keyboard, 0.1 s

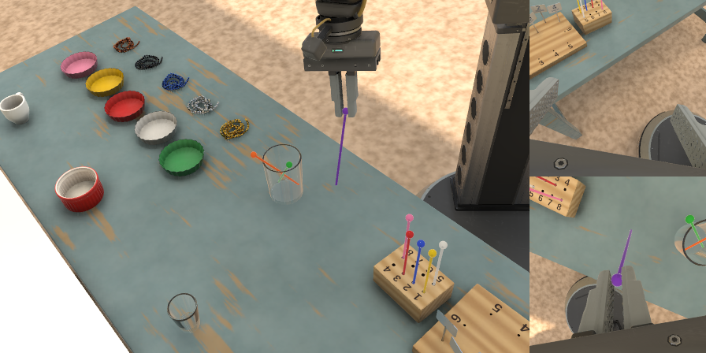R 62 594 684, 3 96 -26, -95 11 28, 10. L 533 546 575, -74 68 0, 12 14 98, 110. Camera 834, -9 73 68, 99 12 0

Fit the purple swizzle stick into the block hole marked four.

R> d8 f3 s21 i1 e3 l2 x10
